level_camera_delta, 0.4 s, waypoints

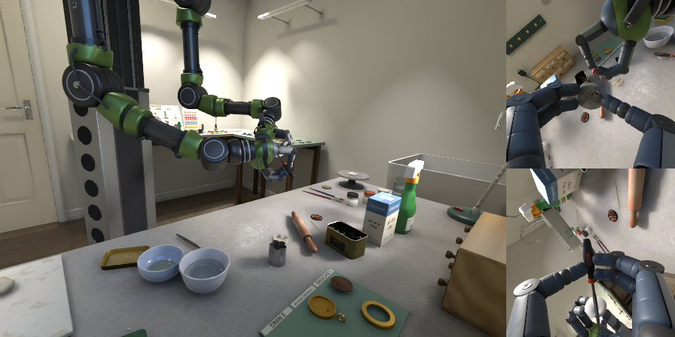R 116 177 684, 75 48 45, -61 78 17, 5, tips 0 -12 128, 12 11 130, -12 10 130. L 92 138 768, 34 42 -84, -85 53 -8, 27, tips 0 22 127, 12 -22 132, -12 -23 132. Base. Camera 360, 1 25 97, 100 -5 0

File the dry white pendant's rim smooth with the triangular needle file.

R503502495500500500495t500508495i500491494m500492496 L500500500500500500485t500488494i500511495m500510495 B500500500
